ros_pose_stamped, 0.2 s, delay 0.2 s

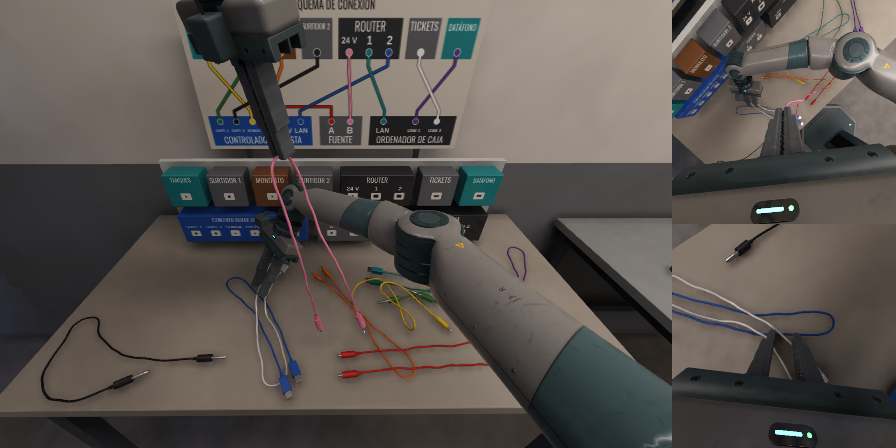R 640 200 20, -31 43 -85, 80 60 0, 29. L 511 74 449, 20 -16 -97, -60 -80 0, 2. Base. Head 0 36. Camera 140 1 589, 81 0 -59, 0 -100 0
right_pose: {position: {x: 0.6402, y: 0.1997, z: 0.0199}, orientation: {x: -0.431, y: -0.859, z: -0.126, w: 0.246}}
right_gripper: {position: 0.0294}
left_pose: {position: {x: 0.5106, y: 0.0743, z: 0.4489}, orientation: {x: 0.940, y: -0.315, z: 0.122, w: 0.042}}
left_gripper: {position: 0.0025}
base: {forward: 0.0000, left: 0.0000, turn_left: 0.000}
head: {pan: -0.002, tilt: 0.628}

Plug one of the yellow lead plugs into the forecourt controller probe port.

right_pose: {position: {x: 0.6205, y: 0.1381, z: 0.0654}, orientation: {x: -0.467, y: -0.840, z: -0.133, w: 0.242}}
right_gripper: {position: 0.0295}
left_pose: {position: {x: 0.5125, y: 0.0735, z: 0.5003}, orientation: {x: 0.940, y: -0.314, z: 0.123, w: 0.040}}
left_gripper: {position: 0.0002}
base: {forward: 0.0000, left: -0.0001, turn_left: 0.000}
